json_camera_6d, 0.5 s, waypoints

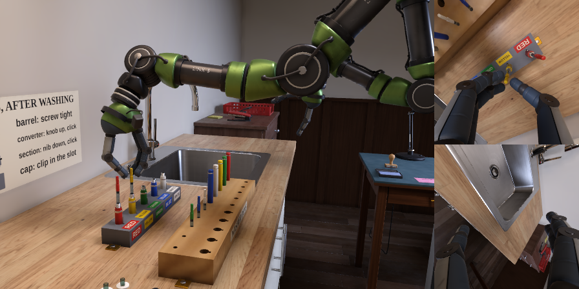R 256 -104 1359, -58 58 57, -53 -80 28, 126, tips 0 -75 146, 12 74 147, -12 74 147. L -196 58 845, 11 98 19, -83 19 -53, 8, tips 0 14 145, 12 -13 147, -12 -9 145. Base. Camera 365, 2 -98 -20
{"right": {"position": [0.256, -0.104, 1.359], "rotation": [-0.622, 0.140, -0.770, -0.528, -0.801, 0.281], "gripper": 0.126, "thumb": [0.000, -0.075, 0.146], "index": [0.012, 0.074, 0.147], "middle": [-0.012, 0.074, 0.147]}, "left": {"position": [-0.196, 0.058, 0.845], "rotation": [0.552, 0.099, -0.828, -0.827, 0.191, -0.529], "gripper": 0.008, "thumb": [0.000, 0.014, 0.145], "index": [0.012, -0.013, 0.147], "middle": [-0.012, -0.009, 0.145]}, "base": [0.000, 0.000, 0.000]}

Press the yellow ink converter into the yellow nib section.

{"right": {"position": [0.256, -0.104, 1.359], "rotation": [-0.622, 0.140, -0.770, -0.527, -0.802, 0.281], "gripper": 0.126, "thumb": [0.000, -0.075, 0.146], "index": [0.012, 0.074, 0.147], "middle": [-0.012, 0.074, 0.147]}, "left": {"position": [-0.183, 0.033, 0.845], "rotation": [0.563, 0.150, -0.813, -0.826, 0.127, -0.549], "gripper": 0.030, "thumb": [0.000, 0.024, 0.145], "index": [0.012, -0.023, 0.146], "middle": [-0.012, -0.023, 0.147]}, "base": [0.000, 0.000, 0.000]}
